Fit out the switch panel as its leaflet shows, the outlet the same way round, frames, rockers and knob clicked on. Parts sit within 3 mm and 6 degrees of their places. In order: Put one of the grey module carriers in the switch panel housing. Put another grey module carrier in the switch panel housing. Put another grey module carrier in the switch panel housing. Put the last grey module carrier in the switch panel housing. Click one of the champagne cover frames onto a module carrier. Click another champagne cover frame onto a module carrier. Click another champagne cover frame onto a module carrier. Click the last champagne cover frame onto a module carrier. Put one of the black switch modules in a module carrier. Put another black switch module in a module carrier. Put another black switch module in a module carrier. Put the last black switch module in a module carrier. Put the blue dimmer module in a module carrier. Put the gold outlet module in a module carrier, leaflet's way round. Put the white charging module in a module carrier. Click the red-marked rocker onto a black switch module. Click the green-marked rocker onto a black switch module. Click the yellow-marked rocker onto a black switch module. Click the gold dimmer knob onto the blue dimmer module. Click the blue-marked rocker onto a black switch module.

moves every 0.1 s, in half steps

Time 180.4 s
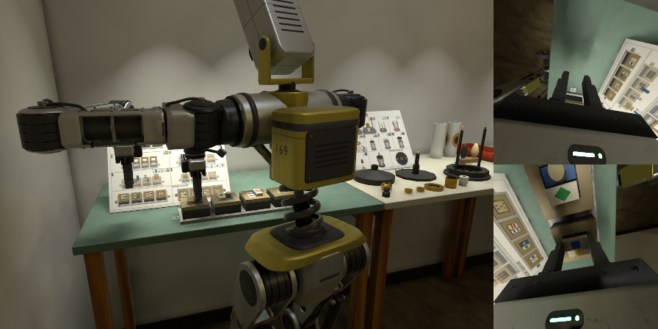C514 R459591489500600500528500404044e519522528 L412575471500600500472500596027e405521399

R500510502
R500510500
R498510500
R498512500
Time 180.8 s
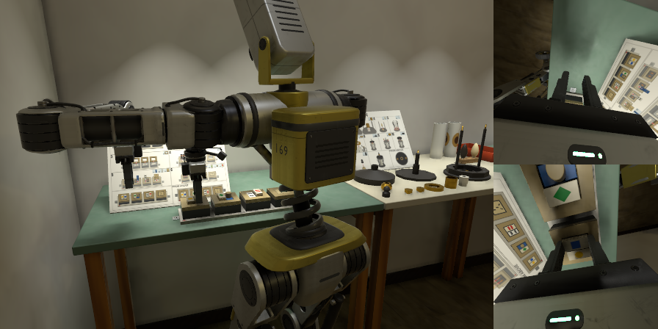C514 R459593489500600500528500404044e518523527 L412575471500600500472500596027e405521399

R500512500
R502514500
R502520500500500498500
R502524500
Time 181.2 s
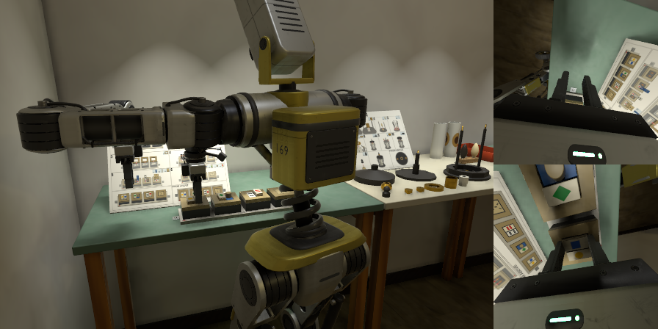C514 R459594489500600500527500404044e518523527 L412574471500600500472500596027e405521399

R498500500500500500500
R500500500500500500500
R500502500
hold
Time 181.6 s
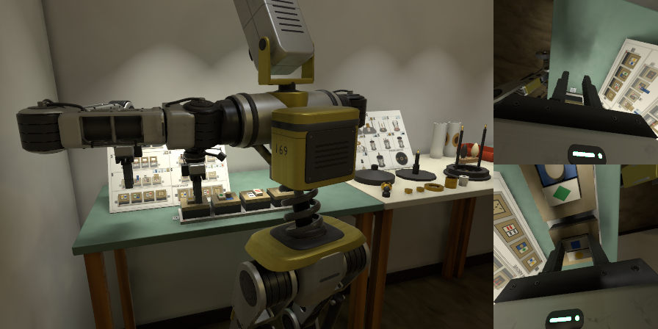C514 R459594489500600500527500404044e518523527 L412575471500600500472500596027e405521399

hold
hold
R500502500500500500510
R500502500500500500508
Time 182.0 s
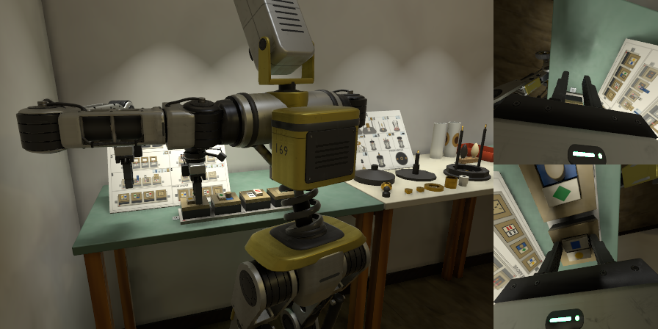C514 R459594489500600500527500404054e518523527 L412575471500600500472500596027e405521399

R500500500
R500490500
R500476500
R500452500
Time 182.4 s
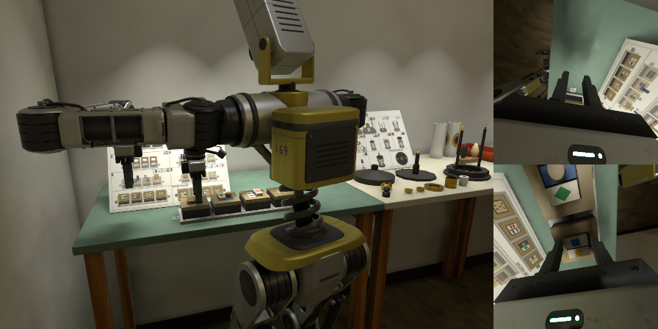C514 R459590489500600500528500404052e518522527 L412575471500600500472500596027e405521399

R500430500500500500518
R508416505
R517410509
R535420519
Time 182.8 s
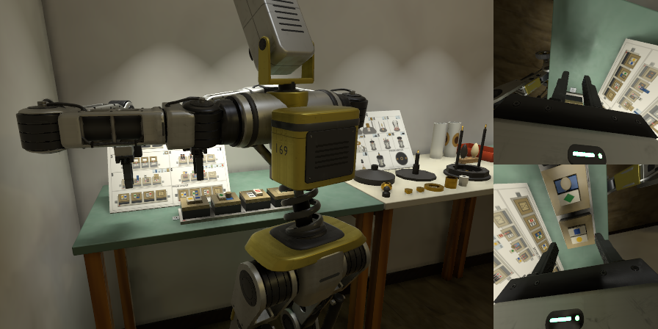C514 R461572491500600500528500404070e521513529 L412575471500600500472500596027e405521399

R554438530
R570462537
R577486542
R566498535
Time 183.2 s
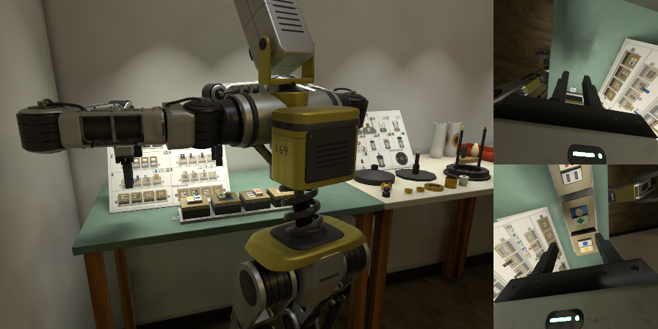C514 R476565499499600500527500404070e535508539 L412575471500600500472500596027e405521399

R542500523
R521502512
hold
hold
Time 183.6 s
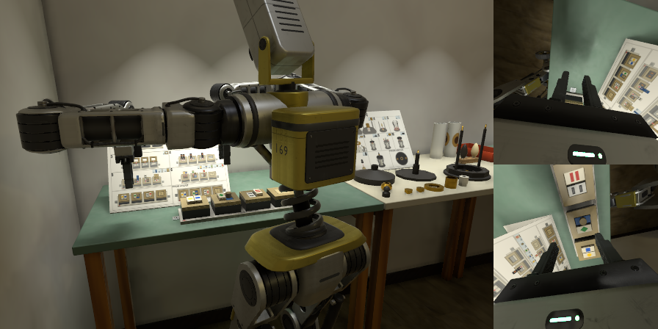C514 R481565501500600500527500404070e541508542 L412575471500600500472500596027e405521399

hold
hold
hold
hold
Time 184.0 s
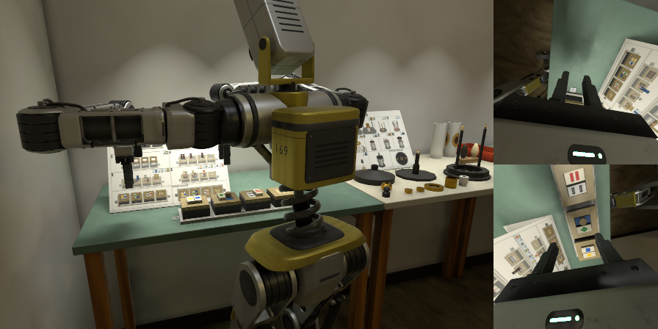C514 R481565501500600500527500404070e540508542 L412575471500600500472500596027e405521399

hold
hold
hold
hold
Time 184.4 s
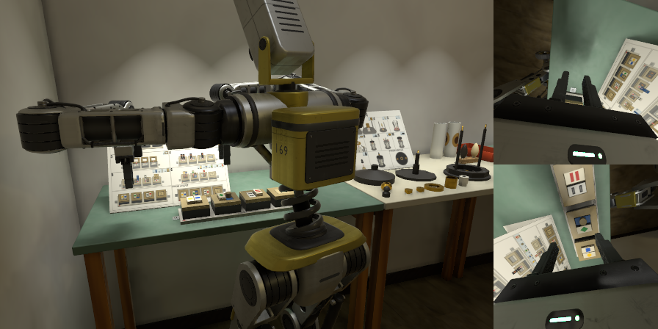C514 R481565501500600500527500404070e540508542 L412575471500600500472500596027e405521399

done
